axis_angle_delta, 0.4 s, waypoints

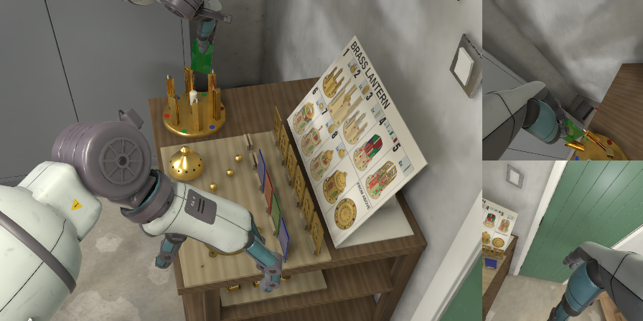R 492 -488 429, 0 -1 -100, 90 -44 0, 119, tips 21 -14 152, 30 130 154, 6 130 155. L 690 263 209, -6 8 -99, -55 -83 -4, 0, tips 22 -46 153, 30 -63 155, 6 -65 154. Base. Camera 382 -878 1109, 22 62 -75, 95 -32 2

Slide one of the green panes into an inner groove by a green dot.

right position: 0.0 0.0 0.0; thumb: 0.0 0.0 0.0; middle: 0.0 0.0 0.0
left position: 0.2 -0.1 -0.6; gripper: 0.0; thumb: 0.3 -2.4 -0.9; index: -0.1 1.6 -0.7; middle: 0.0 0.7 -0.4
base: 0.0 0.0 0.0
